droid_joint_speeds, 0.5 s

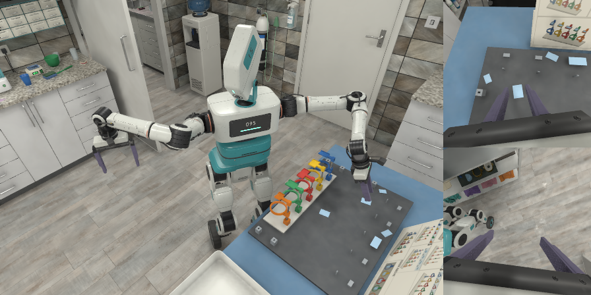R joints 117 16 67 97 62 100 59, 171 -604 235, 0 0 -100, 0 -100 0, 128. L joints 113 65 -117 104 -106 79 -96, 516 431 63, 28 29 -91, 70 -72 -1, 45. Torso joints 326. Base. Camera 1174 -387 1079, -75 18 -64, 27 96 -5

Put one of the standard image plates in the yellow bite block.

[0.00, 0.00, 0.00, 0.00, 0.00, 0.00, 0.00, 0.00, 0.01, 0.00, -0.05, -0.01, -0.01, -0.04, 0.00, 0.64, 0.000, 0.000, 0.000, 0.000]
